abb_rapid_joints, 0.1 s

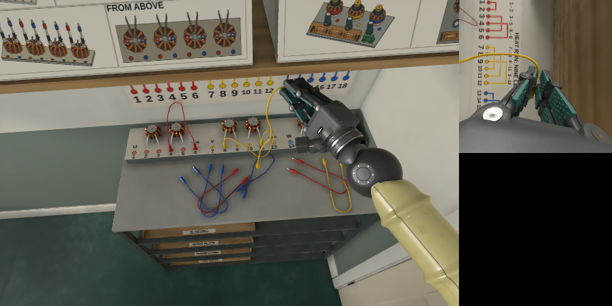R joints 162 65 34 115 -26 -3 70, 752 -273 541, 78 63 0, 17 -21 96, 11. Torso joints 589. Base. Camera 302 -233 965, 53 13 -84, 20 -98 -3
MoveAbsJ [162.3,64.6,34.4,115.3,-25.9,-3.0,69.5], vmax, fine, tool0;
g_MoveTo 10.6;
Set_torso [588.8];
Set_base [0.0,0.0,0.0];

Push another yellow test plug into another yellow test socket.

MoveAbsJ [162.2,64.6,34.5,115.3,-25.9,-2.9,69.5], vmax, fine, tool0;
g_MoveTo 6.9;
Set_base [0.1,0.0,0.0];
